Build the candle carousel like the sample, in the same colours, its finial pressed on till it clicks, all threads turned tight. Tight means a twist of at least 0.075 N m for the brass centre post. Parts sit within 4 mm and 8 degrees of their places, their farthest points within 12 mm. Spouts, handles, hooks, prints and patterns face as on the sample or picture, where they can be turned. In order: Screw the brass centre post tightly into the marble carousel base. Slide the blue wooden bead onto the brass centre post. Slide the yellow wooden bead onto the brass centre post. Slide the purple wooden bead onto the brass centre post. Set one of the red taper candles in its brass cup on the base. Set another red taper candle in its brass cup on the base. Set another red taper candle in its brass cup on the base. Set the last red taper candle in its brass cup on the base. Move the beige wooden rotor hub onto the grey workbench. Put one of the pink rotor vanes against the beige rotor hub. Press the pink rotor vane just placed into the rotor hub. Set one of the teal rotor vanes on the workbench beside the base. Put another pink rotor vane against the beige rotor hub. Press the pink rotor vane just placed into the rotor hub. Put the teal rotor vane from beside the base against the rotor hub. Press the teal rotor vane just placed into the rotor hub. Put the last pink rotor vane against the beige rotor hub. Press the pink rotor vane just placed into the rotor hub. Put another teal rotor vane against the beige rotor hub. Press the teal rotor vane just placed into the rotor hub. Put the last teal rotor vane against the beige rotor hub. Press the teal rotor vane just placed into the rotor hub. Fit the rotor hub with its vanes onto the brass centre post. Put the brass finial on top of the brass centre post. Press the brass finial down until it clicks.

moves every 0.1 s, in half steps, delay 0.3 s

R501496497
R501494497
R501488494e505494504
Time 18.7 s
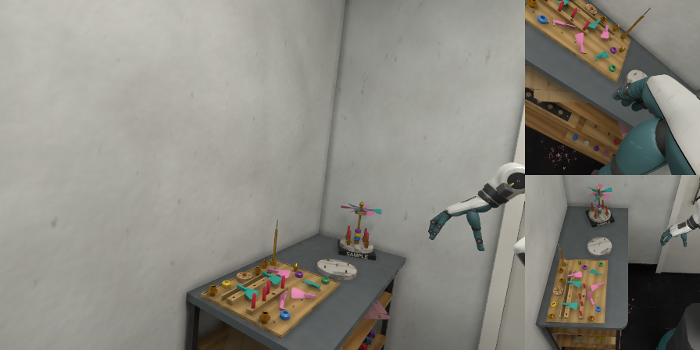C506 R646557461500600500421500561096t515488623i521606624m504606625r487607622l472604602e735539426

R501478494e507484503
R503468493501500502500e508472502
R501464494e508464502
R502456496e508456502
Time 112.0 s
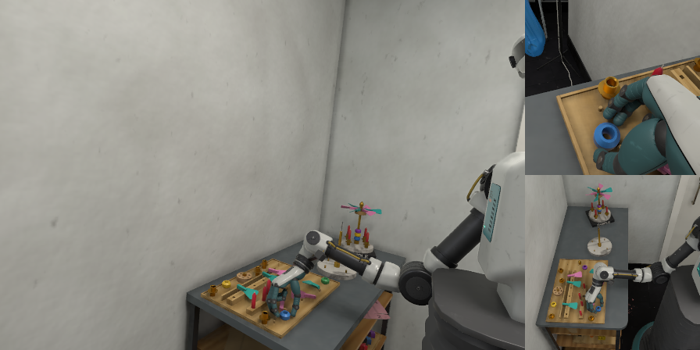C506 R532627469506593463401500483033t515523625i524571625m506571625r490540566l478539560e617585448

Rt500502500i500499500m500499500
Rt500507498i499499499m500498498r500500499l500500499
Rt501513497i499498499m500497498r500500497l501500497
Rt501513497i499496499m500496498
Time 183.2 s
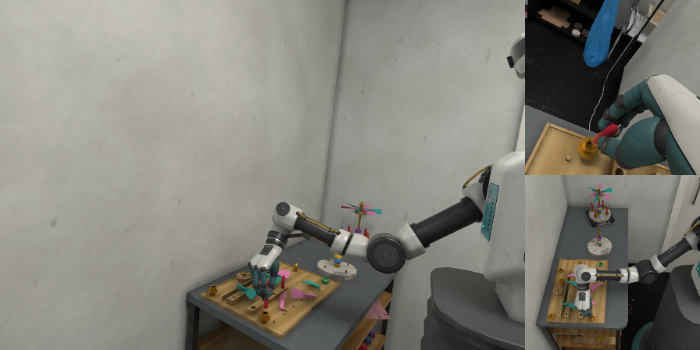C506 R516610462509599485434495425005t516536625i524556626m506555626r490543556l478542551e593567450

R501508497
hold
hold
R502510499t501514495i498492497
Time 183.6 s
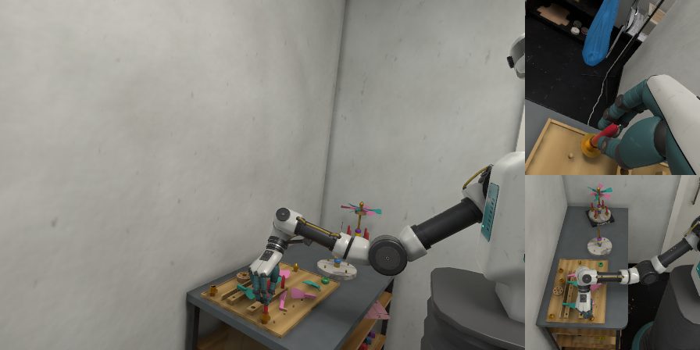C506 R516614462508599486435495425005t516536625i524556626m506555626r490543556l478542551e594568450

R502518499t501518493i498490496m499491496
R502522496t501519493i498489496
R503522498m499490495
R505518497
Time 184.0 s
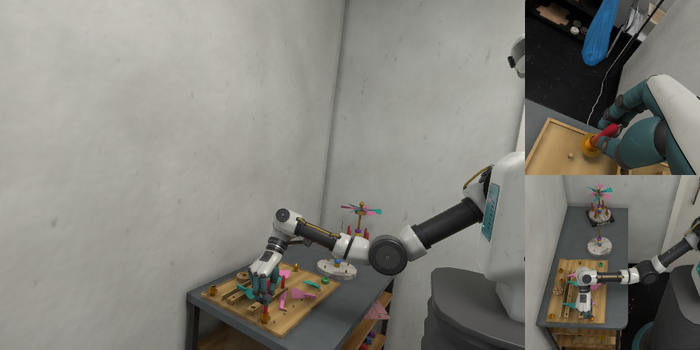C506 R516615462508599486435495425004t516536624i524556626m506555626r490543556l478542551e594568450

R503512498
hold
Ri496488495
Rt501516494i496489496m500492496
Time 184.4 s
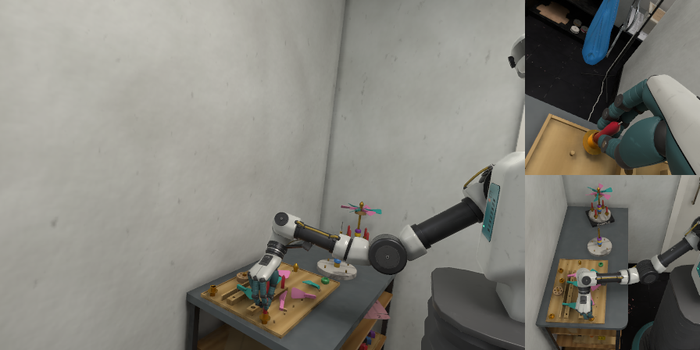C506 R516618462507599486435494425002t516538624i525556626m506554625r490543556l478542551e594567450

R502504496t500514495i497490496m500493497
R502500496t500513495m500494497
R502490499500502500500t500512496i497491496
R505478504500506500500t500511496m500494497
R509468511500514500500t500511497i497491497
R515466516500522500500t500510497i498491497m500495498
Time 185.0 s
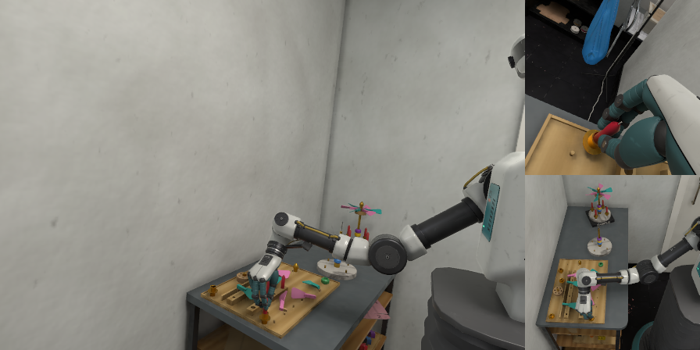C506 R516618462508599486435495425002t516538624i525556626m506554625r490543556l478542551e594567450

R521472525500530500500
R522476531500536500500
R525480534500540500500
R525482534500540500500
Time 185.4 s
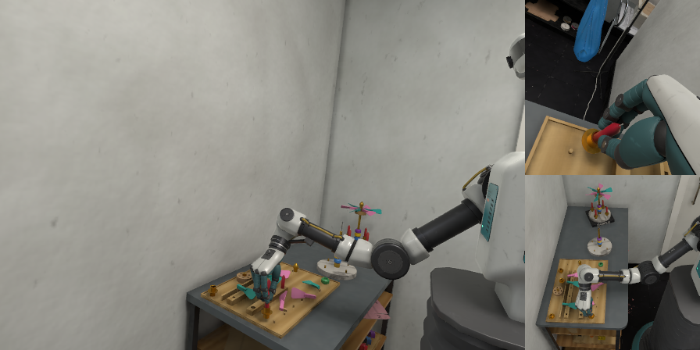C506 R517613464506599486428494431003t516537624i524556626m506554626r490543556l478542551e597571450

R525484534499540498500
R525486534501540497500
R526486536502538499500
R527488535501538502500
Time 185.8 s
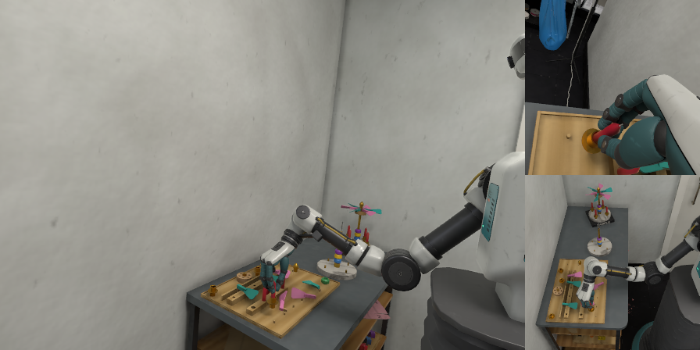C506 R522609472502599484411494454003t516537624i525556626m506554626r490543556l478542551e605578450

R527488535500540500500
R527490535500540500500
R526490536500538500500
R525490534500538500500
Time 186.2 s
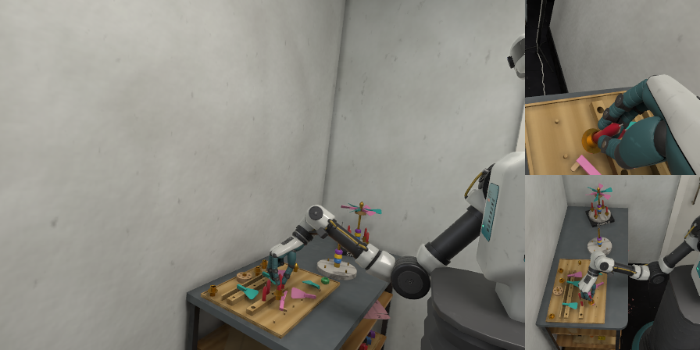C506 R527607480497599484402494481003t516537624i525556626m506554626r490543556l478542551e613583450

R525490534502540499500
R527490535502540499500
R527490535502540499500
R526490536500538500500
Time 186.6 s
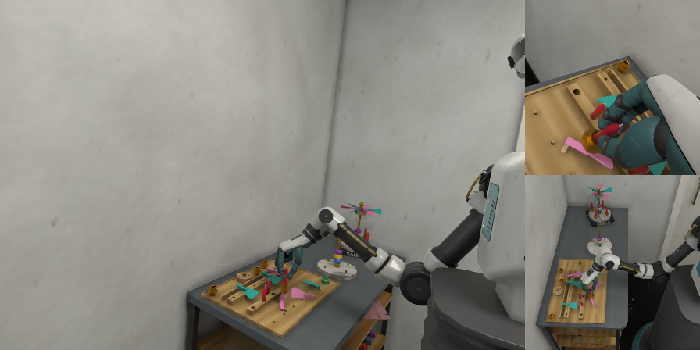C506 R533605488493599485401495510003t516537624i525556626m506554626r490543556l478542551e619586450

R527492535500540500500
R527492535500540500500
R525492534502538499500
R526492536502540499500
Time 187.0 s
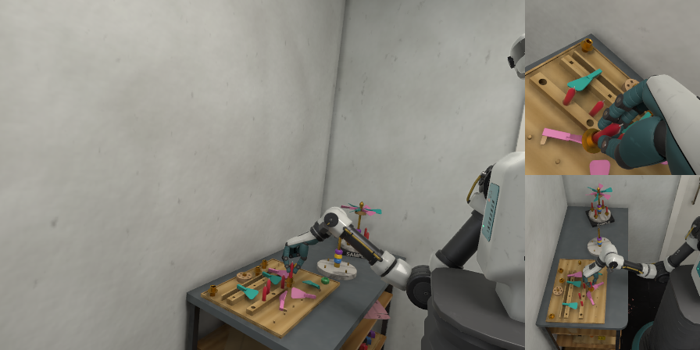C506 R538604496489599488408495538003t516537624i525556626m506554626r490543556l478542551e623588449

R526492536502540499500
R527492535500540500500t499510497i497490496
R525492534500538500500
R526494536502540499500
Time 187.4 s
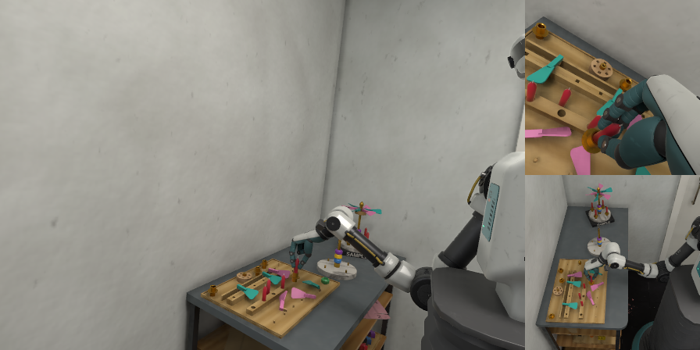C506 R543603504487599492423495563003t516537624i525556626m506554626r490543556l478542551e626589449

R525494534502540499500
R525492534500540500500
R525492534500540500500
R526494536502538499500
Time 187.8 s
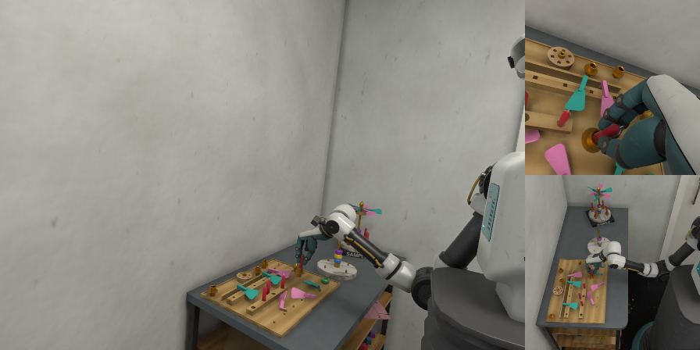C506 R548602512485599496444495583003t515537624i524556626m506554626r490543556l478542551e627589450

R526494536502540499500
R526494536500540500500
R525494534500540500500
R525494534502540499500
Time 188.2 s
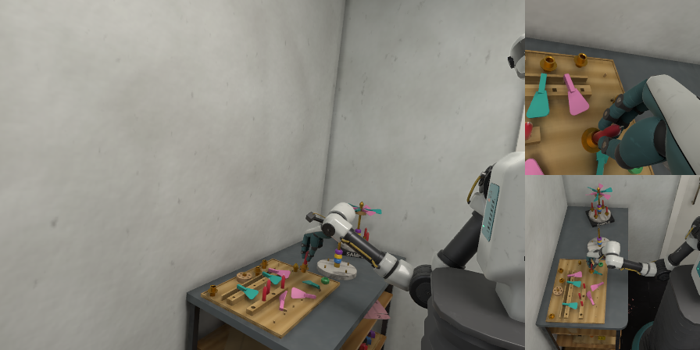C506 R554601521484599500470495595003t515537624i524556626m506554626r490543556l478542551e626588452

R526494533502538499500
R526494536500538500500
R526494536500540500500
R526496536499540498500
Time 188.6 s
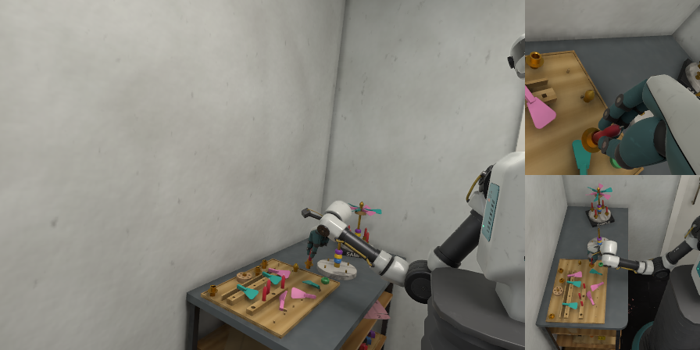C506 R559601529485599505500495600003t515537624i524556626m506554626r490543556l478542551e625587456

R525496534499540498500
R525496534502540499500
R526496536502540499500
R526496536500538500500
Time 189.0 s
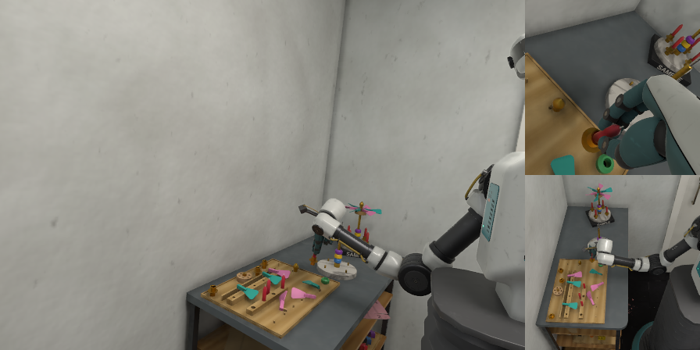C506 R564601537487599509528495596003t515537624i524556626m506554626r490543556l478542551e622584462

R525496534500538500500t501511496i498491497
R525496534500540500500
R525496534502540499500
R526498536502540499500
